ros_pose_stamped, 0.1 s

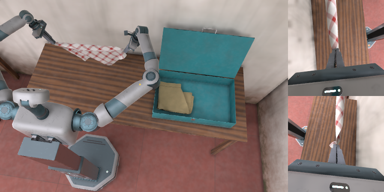R 688 -324 1281, 2 47 -88, 100 -3 0, 2. L 685 231 1280, 2 -34 -94, -100 -4 0, 4. Base. Camera -274 -590 2601, 42 5 -91, 14 -99 1
right_pose: {position: {x: 0.6878, y: -0.3241, z: 1.2810}, orientation: {x: -0.697, y: -0.675, z: -0.176, w: 0.167}}
right_gripper: {position: 0.0017}
left_pose: {position: {x: 0.6847, y: 0.2314, z: 1.2800}, orientation: {x: 0.711, y: -0.682, z: 0.124, w: 0.118}}
left_gripper: {position: 0.0038}
base: {forward: 0.0000, left: 0.0000, turn_left: 0.000}

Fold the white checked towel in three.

right_pose: {position: {x: 0.6883, y: -0.3237, z: 1.2509}, orientation: {x: -0.697, y: -0.675, z: -0.176, w: 0.167}}
right_gripper: {position: 0.0008}
left_pose: {position: {x: 0.6852, y: 0.2318, z: 1.2491}, orientation: {x: 0.711, y: -0.682, z: 0.123, w: 0.117}}
left_gripper: {position: 0.0063}
base: {forward: -0.0001, left: 0.0000, turn_left: 0.000}
